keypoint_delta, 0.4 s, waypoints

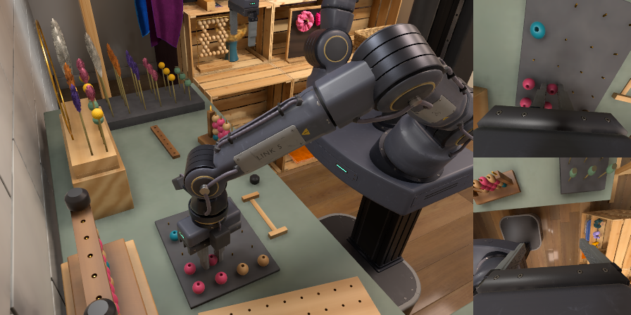R 20 360 1105, -1 100 0, -44 0 90, 110. L -46 588 450, 0 100 0, 81 0 59, 21. Base. Camera 612, 0 60 80, 100 -1 0

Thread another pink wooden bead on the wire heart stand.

R500500500 L502458515493501497505501505 B500500500
